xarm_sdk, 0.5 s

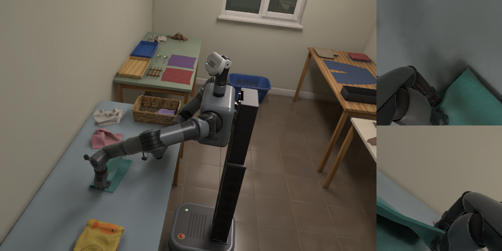R 571 50 859, 56 -6 -83, 82 -7 56, 0, tips 15 39 124, 24 52 125, 6 51 127, -13 48 121. L 588 292 857, -9 -70 -71, -9 -71 70, 0, tips 17 -39 124, 24 -51 125, 6 -49 125, -13 -48 121. Base. Camera 62 1423 2098, 7 -82 -57, -98 -15 9
right.set_servo_cartesian([570.7, 49.9, 858.7, 145.8, 0.6, 84.8])
right.set_gripper_position(0)
right.move_thumb(15.4, 39.3, 124.2)
right.move_index(23.9, 51.5, 125.2)
right.move_middle(5.6, 51.3, 126.6)
right.move_ring(-12.6, 47.9, 121.1)
left.set_servo_cartesian([588.0, 292.0, 856.9, 135.4, 0.2, -7.3])
left.set_gripper_position(0)
left.move_thumb(16.5, -39.1, 123.7)
left.move_index(23.8, -51.3, 125.2)
left.move_middle(5.6, -49.2, 124.7)
left.move_ring(-12.6, -47.5, 121.3)
base.move(0.0, 0.0, 0.0)

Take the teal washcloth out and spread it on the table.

right.set_servo_cartesian([539.5, 48.5, 836.3, 138.4, 0.7, 83.1])
right.move_thumb(21.0, 71.6, 108.9)
right.move_index(22.7, 33.2, 116.8)
right.move_middle(5.6, 38.0, 119.4)
right.move_ring(-13.1, 48.1, 121.1)
left.set_servo_cartesian([561.8, 291.7, 834.4, 131.7, 0.2, -8.3])
left.move_thumb(21.0, -69.4, 109.5)
left.move_index(21.8, -30.9, 116.0)
left.move_middle(5.6, -40.1, 119.6)
left.move_ring(-12.2, -48.4, 121.3)
